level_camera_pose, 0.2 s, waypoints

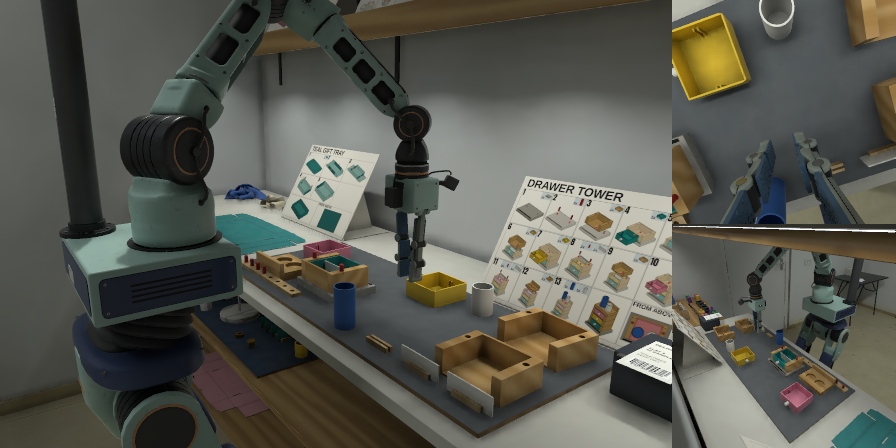R 140 341 999, 0 100 0, 47 0 -88, 26. Base. Camera 466, 0 24 97, 100 1 0
R535585500500600500547500412026 B500500500

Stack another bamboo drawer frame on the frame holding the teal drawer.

R543585490500600500518500402026
